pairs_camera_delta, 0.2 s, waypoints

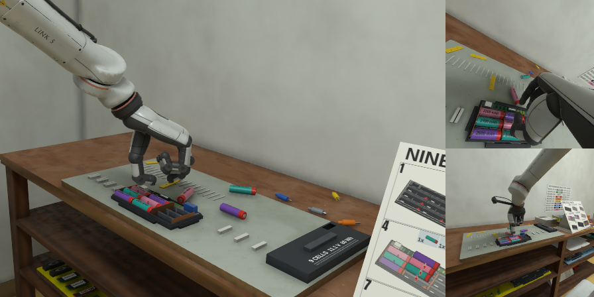R -135 81 1047, -4 96 28, 90 -9 44, 10, tips 24 44 155, 25 90 157, 9 62 105, -14 57 94, -31 55 85. Base. Camera 437, 5 -96 -28

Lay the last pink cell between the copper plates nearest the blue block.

position x=+51 y=-9 z=+49 rotation rx=-1.3 ry=+38.9 rz=+10.4 grip=+1 thumb thumb_x=+0 thumb_y=-1 thumb_z=+0 index index_x=+0 index_y=+0 index_z=+0 middle middle_x=+0 middle_y=+0 middle_z=-1 ring ring_x=+0 ring_y=+0 ring_z=+0 little little_x=+1 little_y=+1 little_z=-1 | base forward=+0 left=+0 turn_left=+0.0
